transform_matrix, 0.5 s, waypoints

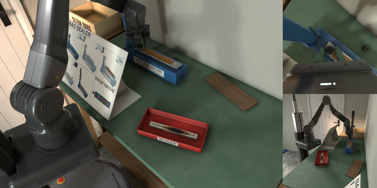R 571 285 101, 17 29 -94, 87 -50 0, 37. Base. Camera 144 -604 736, 29 64 -71, 87 -48 -7
matrix: 0.470 0.866 0.169 0.571 0.817 -0.499 0.289 0.285 0.335 0.002 -0.942 0.101; gripper: 0.037
base: 0.000 0.000 0.000

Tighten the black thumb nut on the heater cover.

matrix: -0.504 0.844 -0.182 0.573 0.794 0.536 0.286 0.286 0.339 0.000 -0.941 0.102
